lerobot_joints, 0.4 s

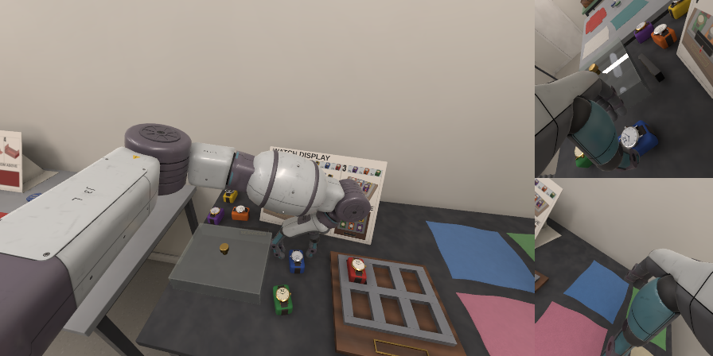R joints 13 147 -40 110 25 19 106, 538 -634 1179, 0 0 -100, 100 0 0, 119, tips 21 -13 152, 30 130 154, 6 130 155. L joints 107 14 -107 93 86 -109 172, 621 1 909, -9 -1 -100, 6 -100 0, 64, tips 21 -16 153, 30 -100 155, 6 -101 155. Torso joints 500. Base. Head 10 35. Camera 189 15 1485, 81 14 -57, 17 -98 0
{"right_j1.pos": 13.4, "right_j2.pos": 146.5, "right_j3.pos": -39.6, "right_j4.pos": 110.2, "right_j5.pos": 25.3, "right_j6.pos": 18.8, "right_j7.pos": 106.3, "right_grip.pos": 100, "right_thumb_x.pos": 21.3, "right_thumb_y.pos": -13.5, "right_thumb_z.pos": 151.9, "right_index_x.pos": 30.0, "right_index_y.pos": 129.6, "right_index_z.pos": 153.6, "right_middle_x.pos": 5.7, "right_middle_y.pos": 130.2, "right_middle_z.pos": 154.5, "left_j1.pos": 107.0, "left_j2.pos": 14.1, "left_j3.pos": -107.1, "left_j4.pos": 93.5, "left_j5.pos": 86.0, "left_j6.pos": -109.4, "left_j7.pos": 172.4, "left_grip.pos": 54, "left_thumb_x.pos": 21.4, "left_thumb_y.pos": -16.0, "left_thumb_z.pos": 153.3, "left_index_x.pos": 29.5, "left_index_y.pos": -100.3, "left_index_z.pos": 154.7, "left_middle_x.pos": 5.7, "left_middle_y.pos": -100.8, "left_middle_z.pos": 154.7, "t1.pos": 499.6, "forward.pos": 0.0, "left.pos": 0.0, "turn_left.pos": 0.0, "pan.pos": 10.0, "tilt.pos": 34.9}

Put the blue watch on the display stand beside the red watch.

{"right_j1.pos": 13.3, "right_j2.pos": 146.4, "right_j3.pos": -39.6, "right_j4.pos": 110.3, "right_j5.pos": 25.3, "right_j6.pos": 18.7, "right_j7.pos": 106.3, "right_grip.pos": 100, "right_thumb_x.pos": 21.3, "right_thumb_y.pos": -13.4, "right_thumb_z.pos": 152.0, "right_index_x.pos": 30.0, "right_index_y.pos": 129.5, "right_index_z.pos": 153.6, "right_middle_x.pos": 5.7, "right_middle_y.pos": 130.2, "right_middle_z.pos": 154.5, "left_j1.pos": 106.4, "left_j2.pos": 12.7, "left_j3.pos": -110.3, "left_j4.pos": 91.8, "left_j5.pos": 85.9, "left_j6.pos": -106.1, "left_j7.pos": 172.5, "left_grip.pos": 54, "left_thumb_x.pos": 21.4, "left_thumb_y.pos": -15.8, "left_thumb_z.pos": 153.3, "left_index_x.pos": 29.5, "left_index_y.pos": -100.0, "left_index_z.pos": 154.7, "left_middle_x.pos": 5.7, "left_middle_y.pos": -100.7, "left_middle_z.pos": 154.6, "t1.pos": 500.1, "forward.pos": 0.0, "left.pos": 0.1, "turn_left.pos": 0.0, "pan.pos": 10.0, "tilt.pos": 34.9}
